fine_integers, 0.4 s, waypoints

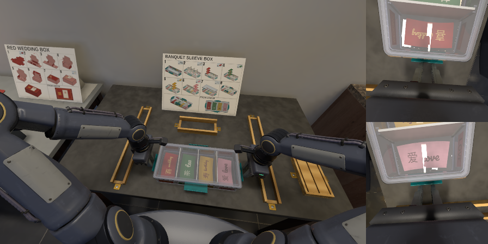R 354 -210 29, 0 10 -99, 100 2 0, 20. L 347 191 29, 0 -11 -99, -100 -1 0, 20. Base. Camera 49 10 655, 65 9 -76, 13 -99 0
35422,-21017,2859,-21514,-21842,-1141,2002,34717,19084,2888,21777,-21557,1147,2031,0,0,0

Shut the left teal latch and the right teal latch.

35442,-20608,2802,-21508,-21845,-1134,2002,34767,18720,2899,21833,-21427,1224,2031,8,8,-1
